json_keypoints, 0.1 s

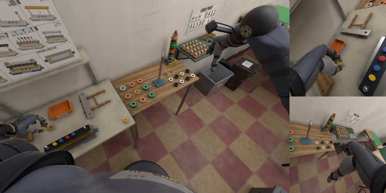R 600 -197 1188, 0 0 -100, 100 0 0, 96, tips 15 -12 123, 21 106 124, 4 106 125, -13 107 122, -28 104 102. L 237 576 927, 0 0 -100, -98 -22 0, 8, tips 15 -35 125, 24 -58 126, 6 -59 126, -10 -42 57, -22 -42 52. Base. Camera 121 14 1520, 57 10 -82, 18 -98 0
{"right": {"points": [599.7, -196.9, 1308.1, 541.6, -197.0, 1188.2, 657.6, -196.9, 1188.1], "thumb": [15.0, -12.0, 123.1], "index": [21.1, 105.7, 124.2], "middle": [4.0, 106.3, 125.3], "ring": [-12.5, 106.7, 121.6], "little": [-28.1, 104.4, 102.2]}, "left": {"points": [236.4, 575.9, 1047.0, 222.9, 573.3, 927.0, 250.4, 579.4, 927.1], "thumb": [15.1, -35.1, 124.7], "index": [23.6, -57.9, 125.7], "middle": [5.8, -58.6, 125.7], "ring": [-10.0, -42.4, 57.2], "little": [-21.8, -41.7, 52.0]}, "base": [0.0, 0.0, 0.000]}

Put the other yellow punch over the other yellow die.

{"right": {"points": [599.7, -197.1, 1308.0, 541.6, -197.2, 1188.1, 657.6, -197.1, 1188.0]}, "left": {"points": [248.8, 527.0, 1054.0, 239.3, 524.7, 934.0, 258.9, 529.0, 934.1], "thumb": [15.4, -43.3, 122.4], "index": [22.6, -53.4, 124.1], "middle": [6.1, -54.1, 123.8], "ring": [-10.1, -42.6, 56.8], "little": [-21.7, -41.8, 51.3]}, "base": [-0.1, 0.1, 0.000]}
